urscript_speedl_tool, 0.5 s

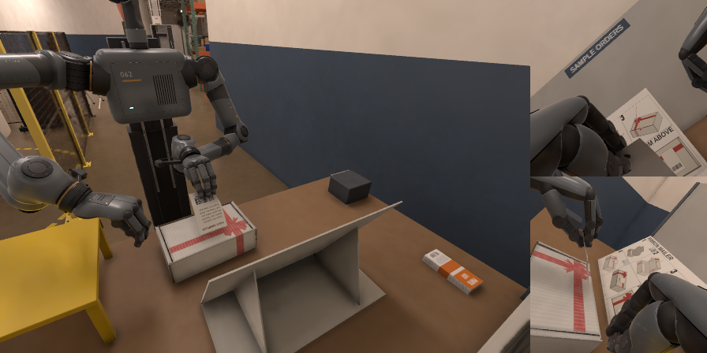R -283 402 425, 26 96 2, 96 -26 4, 0, tips 16 39 123, 24 49 125, 6 50 124, -13 51 121. L -164 378 557, 39 68 -62, -37 73 57, 0, tips 17 -40 123, 24 -51 125, 6 -52 125, -13 -48 120. Base. Camera 563, 1 50 87, 100 -2 0

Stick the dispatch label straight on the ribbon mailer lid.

speedl(in_tool([0.000, 0.000, 0.000, 0.00, 0.00, 0.00]), a=5) # right
rq_move(255) # right
set_thumb([0.000, 0.000, 0.000]) # right
set_index([0.000, 0.000, 0.000]) # right
set_middle([0.000, 0.000, 0.000]) # right
set_ring([0.000, 0.000, 0.000]) # right
speedl(in_tool([0.055, 0.019, 0.021, 0.28, 0.01, 0.01]), a=5) # left
rq_move(255) # left
set_thumb([0.000, 0.000, 0.000]) # left
set_index([0.000, 0.000, 0.000]) # left
set_middle([0.000, 0.000, 0.000]) # left
set_ring([0.000, 0.000, 0.000]) # left
set_base([0.000, 0.000, 0.000])
